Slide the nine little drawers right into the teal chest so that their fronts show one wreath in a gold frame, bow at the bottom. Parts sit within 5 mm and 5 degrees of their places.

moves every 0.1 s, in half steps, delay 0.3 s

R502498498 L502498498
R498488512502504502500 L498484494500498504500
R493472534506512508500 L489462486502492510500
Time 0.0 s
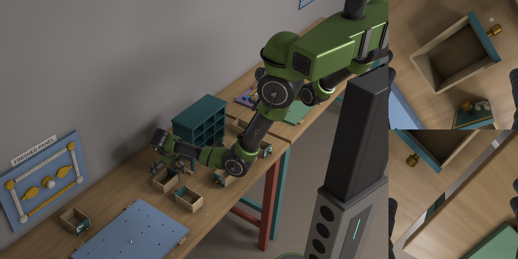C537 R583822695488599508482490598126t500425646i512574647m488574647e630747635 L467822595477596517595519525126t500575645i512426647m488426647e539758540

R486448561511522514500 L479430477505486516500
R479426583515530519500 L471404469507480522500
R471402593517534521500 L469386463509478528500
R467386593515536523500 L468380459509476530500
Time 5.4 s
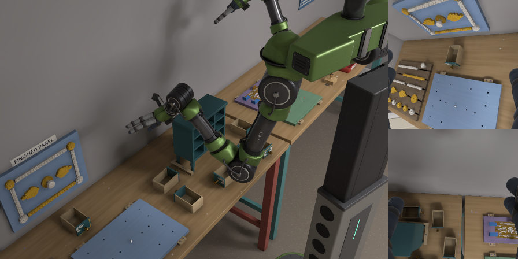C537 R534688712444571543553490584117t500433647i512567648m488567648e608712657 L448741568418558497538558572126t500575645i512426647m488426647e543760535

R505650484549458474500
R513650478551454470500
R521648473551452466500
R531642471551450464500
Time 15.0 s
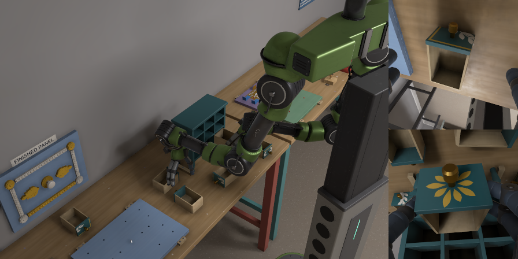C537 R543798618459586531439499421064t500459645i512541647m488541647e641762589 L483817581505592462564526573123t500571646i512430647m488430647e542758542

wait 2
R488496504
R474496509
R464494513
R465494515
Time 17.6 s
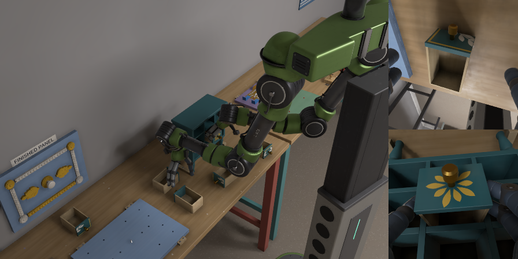C537 R521798633458585531439499421065t500458645i512541647m488541647e619755593 L483820579503593465564525573114t500567646i512435647m488435647e542759541

R508500496t500492500i500507500m500507500 L499548486t500489500i500512500m500512500
R523500483t500486500i500512500m500512500 L500526496t500490500i500511500m500511500
R545500470t500489500 L502510498t500489500i500512500m500512500
R571500461500502500500 Lt500489500i500510500m500511500
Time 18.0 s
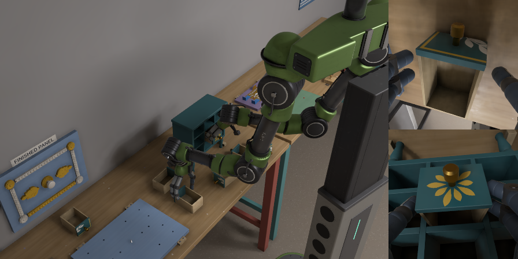C537 R521797632458585531439499421072t500455645i512544647m488544647e620755593 L485832572497595470564525573085t500552646i512450647m488450647e550761535

R587504465 Lt500500499i500500499m500501500
R592510485502502498500 Lt500491499i500506499m500506499
R584516509 L502496500t500481497i500513498m500513498
R561516532 L502482502t500474495i500519497m500519497
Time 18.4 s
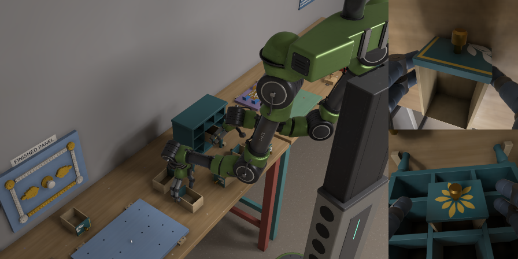C537 R527798629458585531439499421094t500443645i512555647m488555647e626758591 L484835572497595470564525573069t500545646i512459647m488458647e550761535

R534514545 L500462502
R502508546 L502440500t500474495i500521497m500522497
R479502541 L502428500
R465498537 L502428498
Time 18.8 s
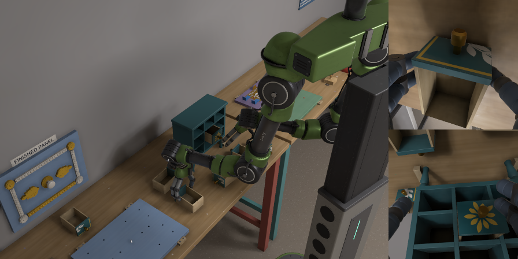C537 R542800630459586532438500421095t500443645i512555647m488555647e639761591 L485833572497595470564525573067t500543645i512459646m488458646e550761535

R461498533 L502436498
R463498531 L502458498
R469498527
R481498519
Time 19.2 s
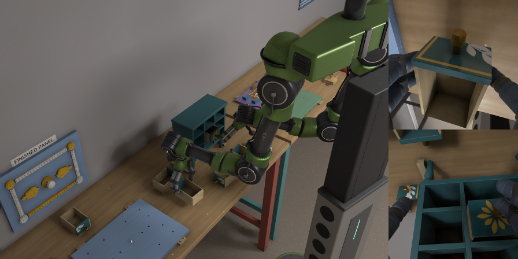C537 R538801637459586532438500421095t500443645i512555647m488555647e636761592 L485822572497595470564525573067t500543645i512460646m488458647e551761534

hold
hold
hold
hold
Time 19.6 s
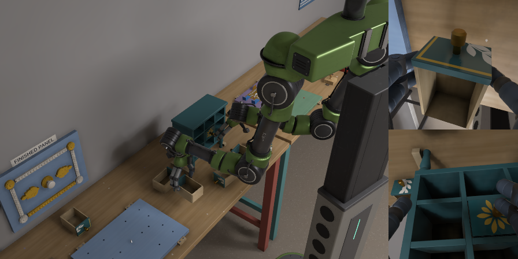C537 R533801641460586532438500421095t500443645i512555647m488555647e630759594 L484818572497595470564525573067t500543645i512460646m488458647e551761534

hold
R525498483t500502500i500499500
R551498468500500502500t500508501i500495501m500496501
R585508469498502504500t500504500i500497500m500498500
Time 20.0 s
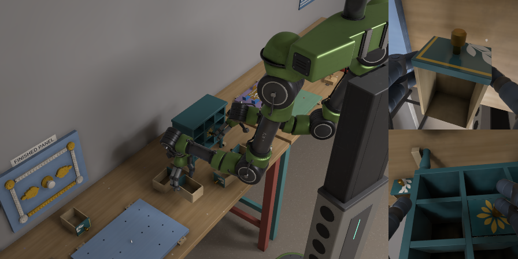C537 R533801641459586532438500421095t500443645i512555647m488555647e629759594 L485818572497595470564525573067t500543645i512460646m488458647e551761534

R607520482496502508500t500506500i500496500m500496500
R622536502494502512500t500512500i500490500m500490500
R627544515493502514500t500501500i500499500m500500499
R629548523493504514500t500495500i500502500m500501500
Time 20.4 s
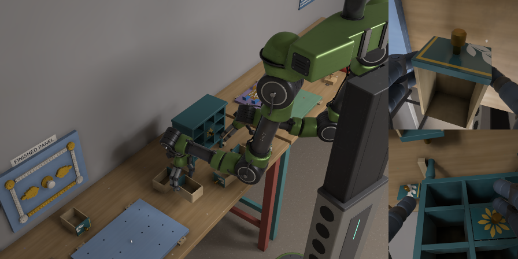C537 R542802637458585532438499422087t500448646i512552647m488553647e637761593 L484818572497595470564525573067t500543645i512460646m488458647e551761534

R629548523493504514500
R629548519493504514500 L502498500
R629546515493506514500m500501500
R621540512494506512500
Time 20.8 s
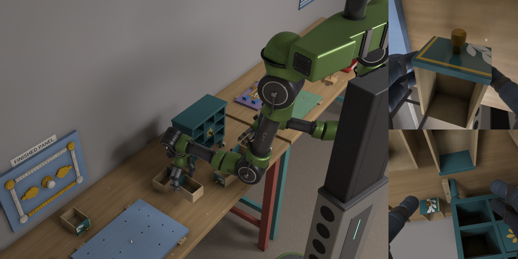C537 R563809640452583529437490423083t500450646i512550647m488551647e659763589 L485818572497595470564525573067t500543645i512460646m488458647e551761534

R606534508496506510500
R582526505496504506500
R556518502498504504500
R532510501498502502500
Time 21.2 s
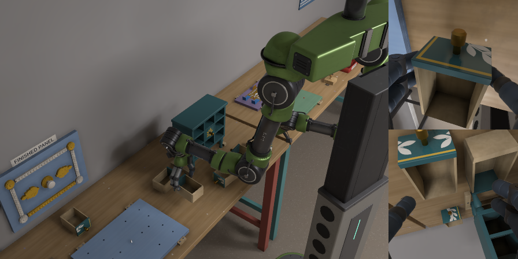C537 R584817643446580526436482425087t500447646i512551647m488551647e679760580 L485818572497595470564525573067t500543645i512460646m488458647e551761534

hold
hold
R502500498
hold
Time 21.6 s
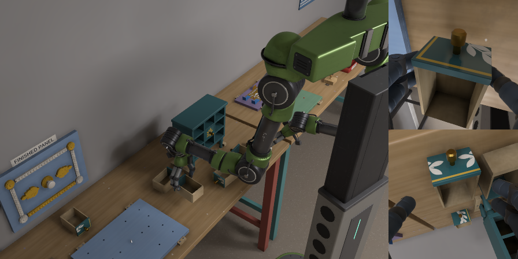C537 R593820644445579526435479427087t500447646i512551647m488551647e685757572 L485818572497595470564525573067t500543645i512460646m488458647e551761534

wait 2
R496508492510500492500
R488518488517500485500t500504500i500497500m500498500
R482526495518500487500t500500499i500501500m500501500
R480532505t500499500i500500499m500500499
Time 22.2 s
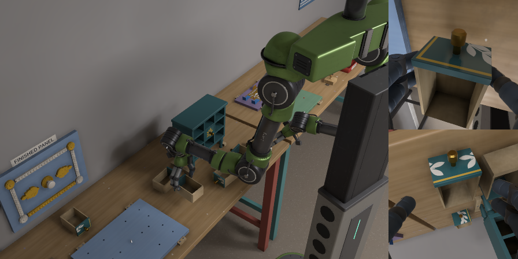C537 R594820644445579526435479427087t500447646i512551647m488551647e685757572 L485818572497595470564525573067t500543645i512460646m488458647e551761534

R475546515t500499500i500501500
R469556519
R473550519
R480534513
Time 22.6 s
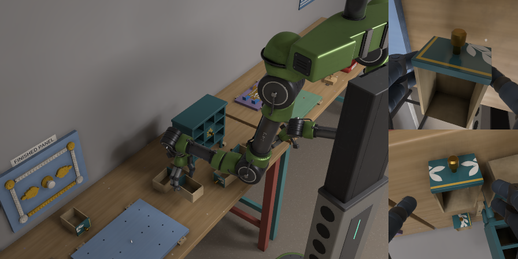C537 R591824643450580533434489426085t500449645i512550647m488551647e684758577 L485818572497595470564525573067t500543645i512460646m488458647e551761534

R490516506
hold
hold
R502498500
